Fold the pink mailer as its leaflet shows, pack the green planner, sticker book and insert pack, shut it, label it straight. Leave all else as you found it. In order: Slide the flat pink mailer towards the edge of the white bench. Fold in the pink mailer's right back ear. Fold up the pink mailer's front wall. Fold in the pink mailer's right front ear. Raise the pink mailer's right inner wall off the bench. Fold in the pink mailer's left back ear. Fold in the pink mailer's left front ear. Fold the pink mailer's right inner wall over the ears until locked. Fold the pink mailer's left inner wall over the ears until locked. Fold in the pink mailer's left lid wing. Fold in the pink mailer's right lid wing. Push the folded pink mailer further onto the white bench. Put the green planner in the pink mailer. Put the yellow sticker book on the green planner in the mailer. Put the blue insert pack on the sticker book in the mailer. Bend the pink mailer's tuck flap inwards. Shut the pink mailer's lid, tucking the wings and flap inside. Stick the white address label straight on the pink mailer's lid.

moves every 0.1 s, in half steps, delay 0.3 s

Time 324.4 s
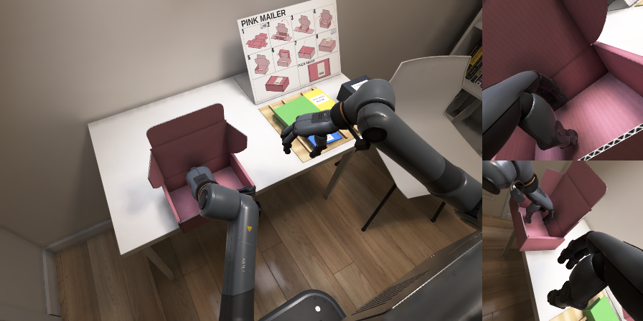C554 R538640361494600502404494527049t517514624i526579625m506580625r487540567e634635317 L472672350488598517548520415049t517486623i527420625m506420624r487460566e496645233

B510500500
B510500500
B510500500
Lm500500499 B510500500
B509500500
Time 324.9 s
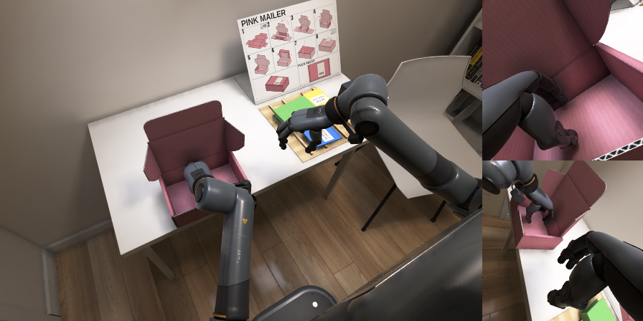C554 R535640365494600502404494527049t517514624i526579625m506580625r487540567e632635322 L470672354488598517548521415049t517486623i527420625m506420625r487460566e494645237

B508500500
B507500500
L500500500 B506500500
B504500500
hold
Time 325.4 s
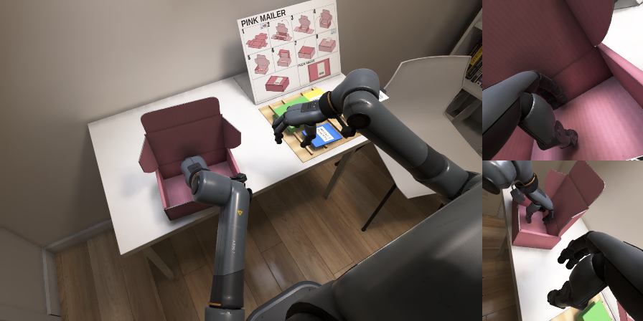C554 R533641370494600502404494527049t517514624i526579625m506580625r487540567e629635326 L467672358488598517548520415049t517486623i527420625m506421624r487460566e491645242

Lm500500501
B501500500
B503500500
B505500500
B507500500
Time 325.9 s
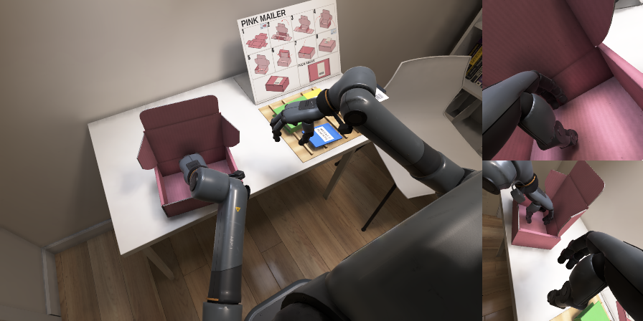C554 R532641371494600502404494527049t517514624i526579625m506580625r487540567e628635328 L466672360488598517548520415049t517486623i527420625m506420624r487460566e490645243

Lm500500499 B508500500
B509500500
B510500500
Lm500499500 B510500500
B510500500
